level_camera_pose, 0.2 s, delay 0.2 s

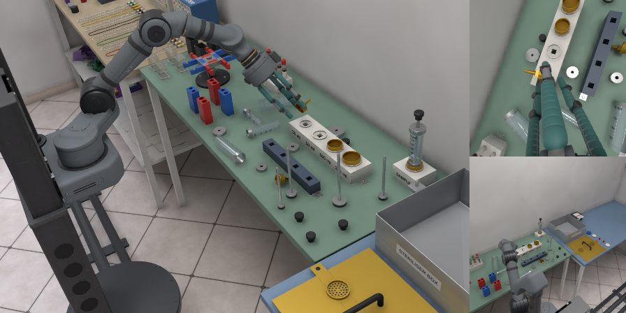R 68 956 1475, 59 77 -24, -9 -23 -97, 46. Base. Camera 1069, -8 60 79, 99 13 0
R517739619559577476491477403046 B500500500

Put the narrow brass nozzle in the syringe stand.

R522737615563564457516434427037
